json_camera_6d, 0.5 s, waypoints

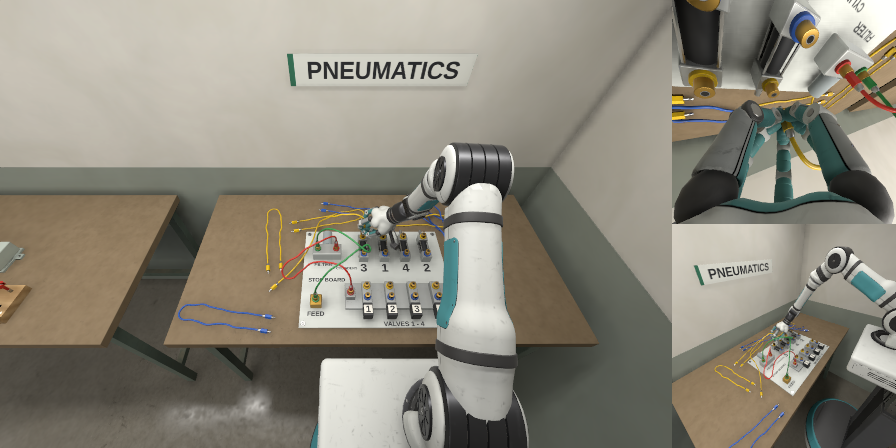R 111 14 1059, -53 27 80, -69 -69 -22, 9, tips 0 -9 144, 9 -2 145, 9 10 144, -9 12 143, -10 -3 145. Base. Camera 933, 0 -64 -77
{"arm": {"position": [0.111, 0.014, 1.059], "rotation": [-0.495, 0.671, -0.551, -0.688, -0.691, -0.222], "gripper": 0.009, "thumb": [0.000, -0.009, 0.144], "index": [0.009, -0.002, 0.145], "middle": [0.009, 0.010, 0.144], "ring": [-0.009, 0.012, 0.143], "little": [-0.010, -0.003, 0.145]}, "base": [0.000, 0.000, 0.000]}

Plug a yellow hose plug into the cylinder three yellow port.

{"arm": {"position": [0.110, 0.022, 1.068], "rotation": [-0.495, 0.675, -0.547, -0.704, -0.681, -0.201], "gripper": 0.035, "thumb": [0.003, 0.014, 0.126], "index": [-0.034, 0.008, 0.095], "middle": [-0.026, -0.020, 0.092], "ring": [0.025, -0.016, 0.097], "little": [0.036, 0.006, 0.087]}, "base": [0.000, 0.000, 0.000]}
